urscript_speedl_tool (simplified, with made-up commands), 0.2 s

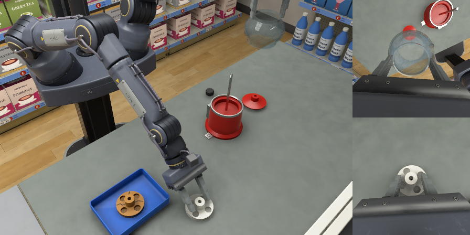R 62 760 451, 42 77 -49, -76 0 -65, 46. L 285 437 917, 0 100 0, -99 0 -11, 84. Base. Camera 1590, 0 70 72, 100 0 0

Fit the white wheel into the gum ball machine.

right: speedl(in_tool([-0.001, 0.000, 0.002, 0.00, 0.00, 0.00]), a=5)
right: rq_move(222)
left: speedl(in_tool([0.000, 0.000, 0.000, 0.00, 0.00, 0.00]), a=5)
left: rq_move(69)
set_base([0.000, 0.000, 0.00])
